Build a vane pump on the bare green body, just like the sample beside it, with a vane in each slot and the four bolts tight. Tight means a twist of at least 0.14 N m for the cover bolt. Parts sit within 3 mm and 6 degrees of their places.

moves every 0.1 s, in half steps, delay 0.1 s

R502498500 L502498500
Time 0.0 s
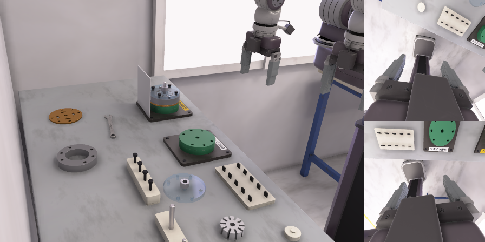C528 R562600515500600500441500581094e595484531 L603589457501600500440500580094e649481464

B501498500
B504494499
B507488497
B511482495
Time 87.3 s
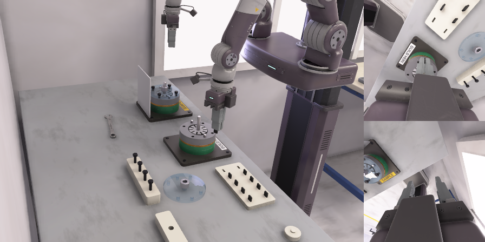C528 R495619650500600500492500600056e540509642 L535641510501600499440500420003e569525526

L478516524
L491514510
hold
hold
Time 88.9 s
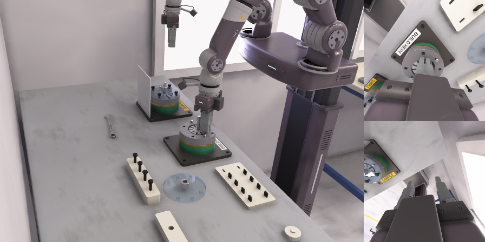C528 R495619650500600500492500600056e540509642 L529649517501600500450501413003e562531529

hold
hold
hold
L502498502500500500511
hold
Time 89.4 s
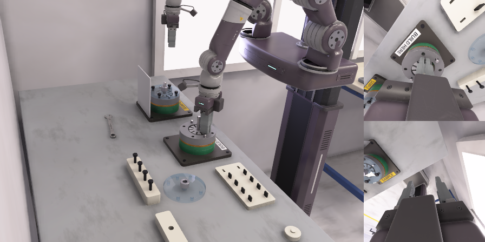C528 R495619650500600500492500600056e540509642 L529650517500600500450500413003e562532528

hold
hold
L504488497
L505472495
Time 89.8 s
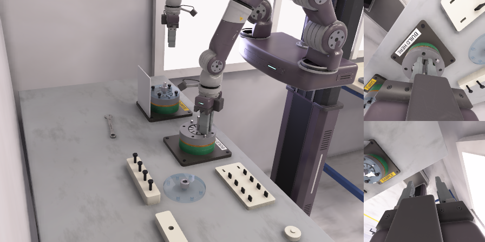C528 R495619650500600500492500600056e540509642 L529649517501600500450501413014e562532529

L512466476498506500500
L527474445500520500500
L539492419500534500500
L545512403500546500500
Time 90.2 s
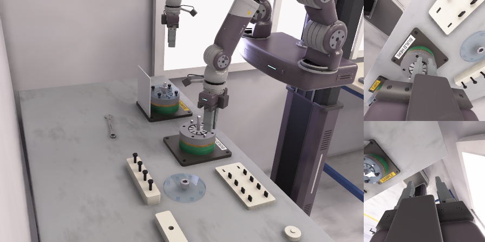C528 R495619650500600500492500600056e540509642 L533644506500600500439500421014e567528523

L548524399500552500500
L548532399498554498500
L546538409498546498500
L541542418498536500500
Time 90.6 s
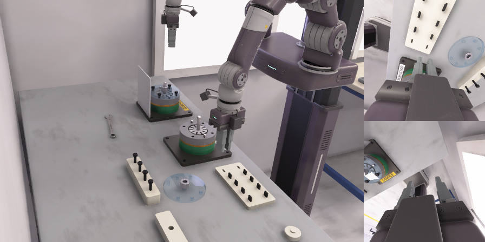C528 R495619649500600500492500600056e540509642 L541649487500600501416501446014e571532512

L530542438498524500500
L516540465
L506528487
L502512498
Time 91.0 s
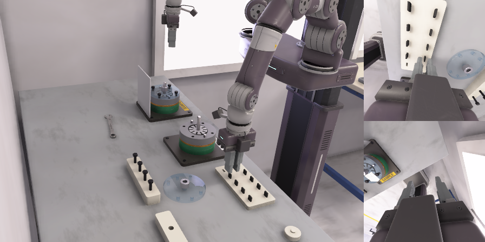C528 R495619649500600500492500600056e540509642 L546658476500600501409500458014e573541502

L502502502498500500500
hold
hold
L500510500500502500500
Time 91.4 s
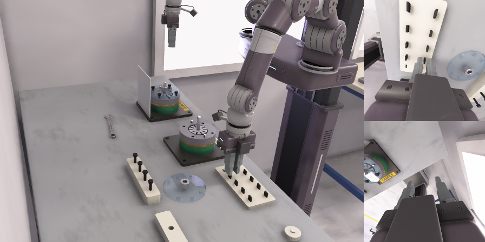C528 R495619649500600500492500600056e540509642 L547659476500600500409500458014e572542502

L498518500
L498514500500502500500
hold
L502498502
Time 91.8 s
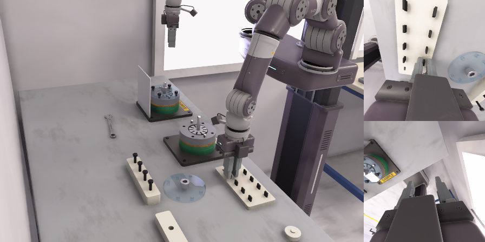C528 R495619649500600500492500600056e540509642 L546662476500600500409500460014e571545501

L502496502498500500486
L502498502
L502498502500500500500
hold
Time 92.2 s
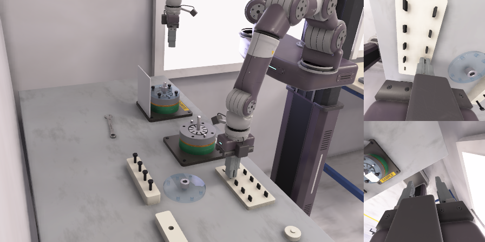C528 R495619649500600500492500600056e540509642 L546662476500600500409500460003e571544501

hold
hold
L502482500
L502462502
L499452506
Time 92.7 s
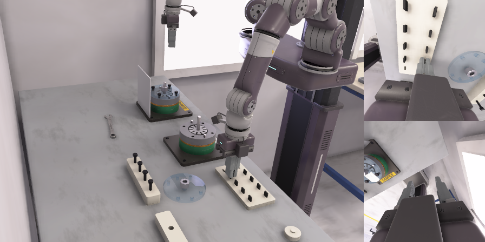C528 R495619649500600500492500600056e540509642 L546661476500600500409500460003e572543502

L492452515500502500500
L476452538500514500500
L457452562500528500500
L448454578502540500500
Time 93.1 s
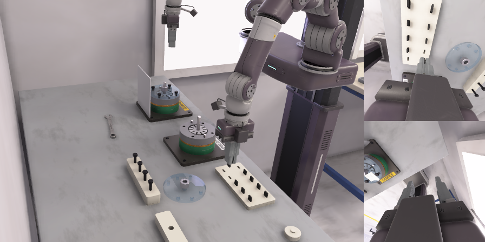C528 R495619649500600500492500600056e540509642 L544651480500600499407500463003e573535507

L443458586502548500500
L442460589502552500500
L442466589502550500500
L445482584502544500500
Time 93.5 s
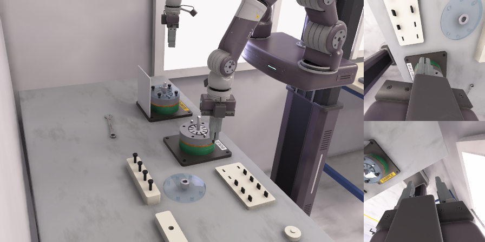C528 R495619649500600500492500600056e540509642 L532641498500600499400500496003e568528520

L452498575502534502500
L471516545502518502500
L487528520
L499522504
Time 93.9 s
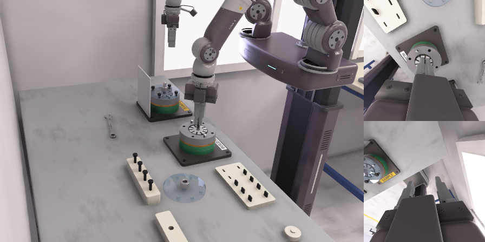C528 R495619650500600500492500600056e540509642 L522640513500600499402500521003e563529528

L502508500
hold
hold
L502498502500502500500
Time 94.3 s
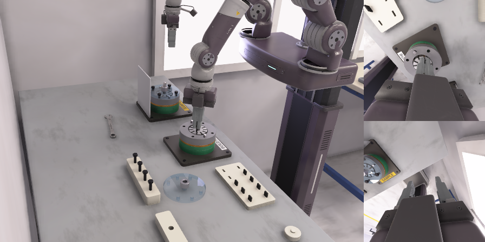C528 R495619649500600500492500600056e540509642 L522644513500600500402500521003e562531528

L502502500
L502508500
L502510500
L502510502
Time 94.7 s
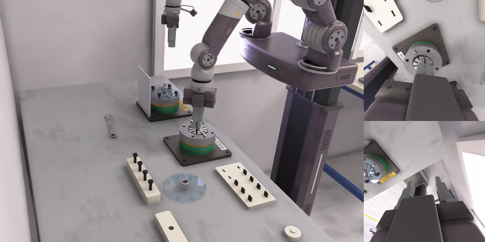C528 R495619650500600500492500600056e540509642 L521644514500600500402500522003e561532528

L502510502
L502510502
L502510502
L502510502
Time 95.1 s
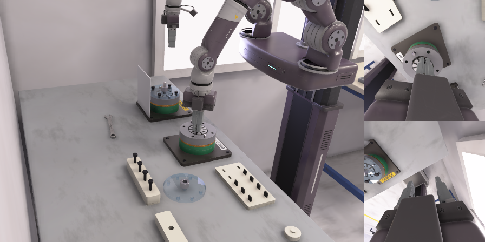C528 R495619649500600500492500600056e540509642 L521647514500600500402500522003e560533528

L504510501
L504508501
L502504502
L502502502
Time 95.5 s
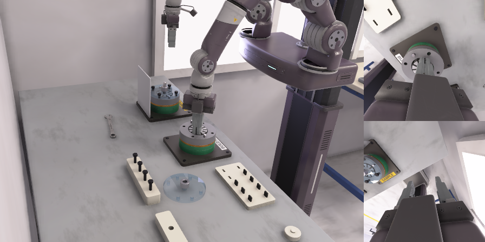C528 R495619649500600500492500600056e540509642 L522649514500600500402500522003e560535528

hold
hold
L502498502500500500511
hold
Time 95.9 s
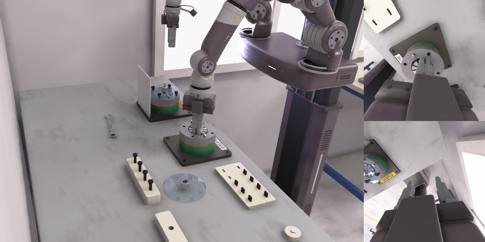C528 R495619649500600500492500600056e540509642 L522649514500600500402500522008e560535528

L504494499
L506478497
L514464490500498500500
L541470467500486500500
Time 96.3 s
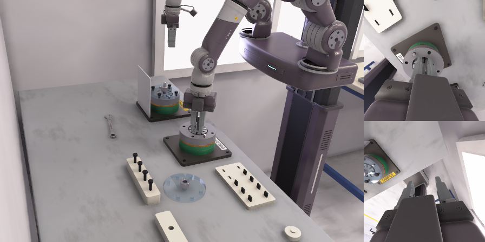C528 R495619650500600500492500600056e540509642 L522647514500600500402500522014e560533528

L568484442500470500500
L582504430500458500500
L589518425500452500500
L591528422500448500500
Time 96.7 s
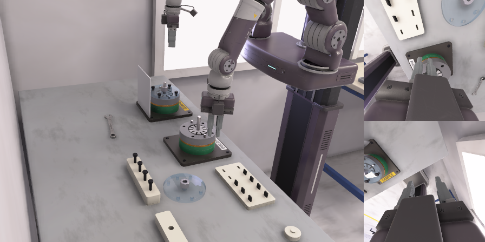C528 R495619650500600500492500600056e540509642 L536645501499600500400499498014e568529521

L587534425500448500500
L580538432500456498500
L571542442500468498500
L548542462498482498500
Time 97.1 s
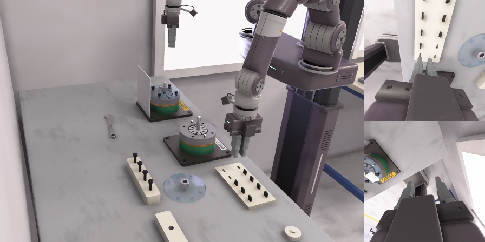C528 R495619649500600500492500600056e540509642 L553652485500600501407500464014e576532508

L525538482
L509522494498498500500
hold
hold
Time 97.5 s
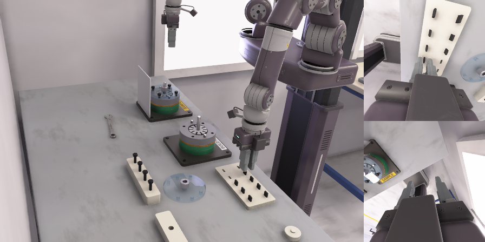C528 R495619649500600500492500600056e540509642 L558659482500600500409500459014e577538502

hold
L502512500
L502522500502500498500
L502516500
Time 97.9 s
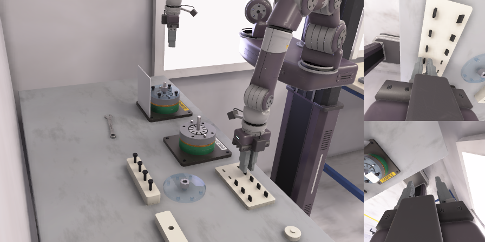C528 R495619649500600500492500600056e540509642 L558661482500600500409500459014e577539502

L502504500500500500500
hold
L502498502
hold
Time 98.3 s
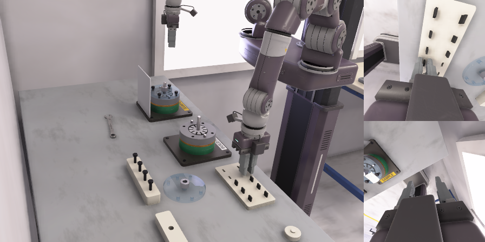C528 R495619649500600500492500600056e540509642 L558662481501600501409501459014e576541501

L500498500500500500486
hold
hold
hold
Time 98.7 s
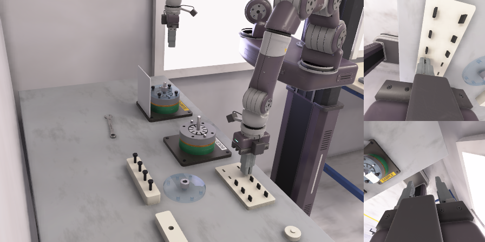C528 R495619649500600500492500600056e540509642 L558662481501600501409501459003e576541501

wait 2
L502482502
L500464502
L489454510500504500500
L477454522500514500500
